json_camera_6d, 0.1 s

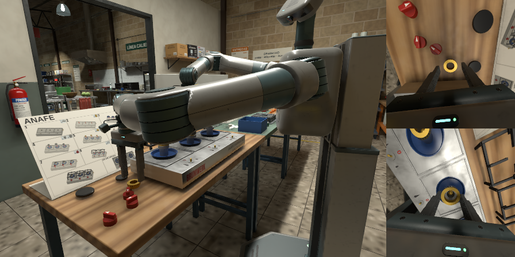R -14 10 1007, 3 97 23, -41 -20 89, 59. L -218 171 752, 3 97 23, -87 -9 48, 69. Base. Camera 375, -3 -97 -23
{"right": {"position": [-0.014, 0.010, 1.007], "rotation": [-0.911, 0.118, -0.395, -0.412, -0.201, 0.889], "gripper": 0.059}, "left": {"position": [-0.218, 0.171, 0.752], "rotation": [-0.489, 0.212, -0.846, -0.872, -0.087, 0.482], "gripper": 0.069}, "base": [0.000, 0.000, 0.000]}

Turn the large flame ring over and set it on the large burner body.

{"right": {"position": [-0.014, 0.016, 1.008], "rotation": [-0.911, 0.114, -0.397, -0.413, -0.204, 0.888], "gripper": 0.049}, "left": {"position": [-0.218, 0.171, 0.752], "rotation": [-0.489, 0.212, -0.846, -0.872, -0.086, 0.482], "gripper": 0.069}, "base": [0.000, 0.000, 0.000]}
